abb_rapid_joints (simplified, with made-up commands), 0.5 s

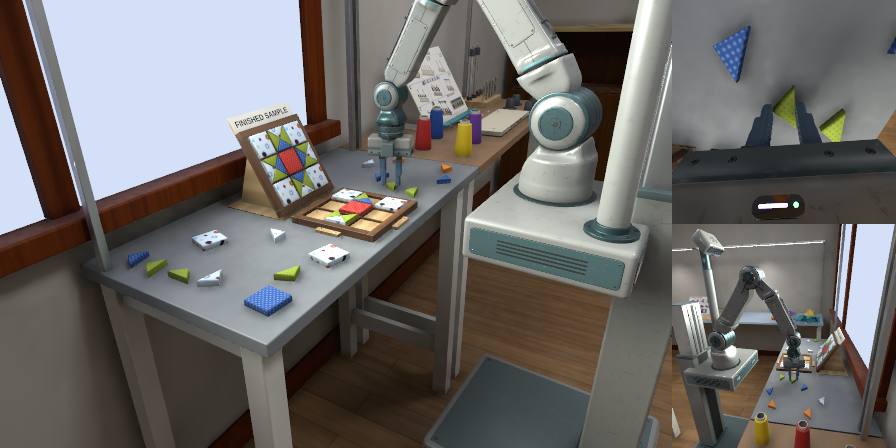R joints 3 29 4 125 -5 27 77, 465 2 862, 0 0 -100, -95 -32 1, 27. Torso joints 516. Base. Camera -170 1061 1300, 56 -72 -41, -80 -60 -4
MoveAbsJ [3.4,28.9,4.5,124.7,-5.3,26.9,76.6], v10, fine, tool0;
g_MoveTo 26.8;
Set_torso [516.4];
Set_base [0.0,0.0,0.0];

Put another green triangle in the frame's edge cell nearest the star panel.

MoveAbsJ [3.5,26.9,5.1,124.3,-5.3,29.3,75.5], v30, fine, tool0;
g_MoveTo 0.0;
